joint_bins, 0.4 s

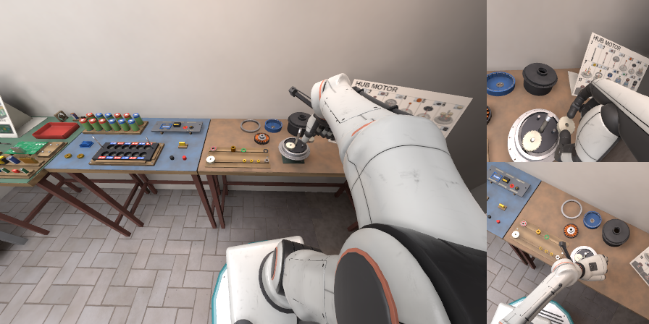R joints 23 -19 123 -34 50 37, 485 -206 971, 14 10 -99, 52 -86 -1, 16, tips 24 40 155, 25 91 157, 9 64 89, -14 61 79, -31 59 72. Torso joints 352. Base. Head -9 49. Camera 18 144 1415, 65 -10 -75, -15 -99 0

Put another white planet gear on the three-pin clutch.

123 133 131 124 121 141 3 128 128 128 128 128 128 128 128 128 128 128 128 128 128 128 128 128 128 128 128 128
